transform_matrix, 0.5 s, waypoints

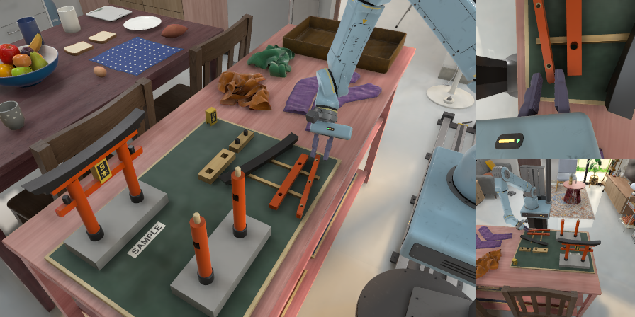R 447 35 40, -12 65 -75, 98 18 -1, 22. Base. Camera 232 748 660, 41 -63 -66, -85 -52 -3
matrix: -0.129 0.984 -0.124 0.447 0.737 0.179 0.652 0.035 0.664 -0.007 -0.748 0.040; gripper: 0.022
base: 0.000 0.000 0.000

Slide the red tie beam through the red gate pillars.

matrix: -0.138 0.983 -0.125 0.445 0.732 0.186 0.656 0.043 0.667 -0.001 -0.745 0.030
base: 0.000 -0.001 0.000
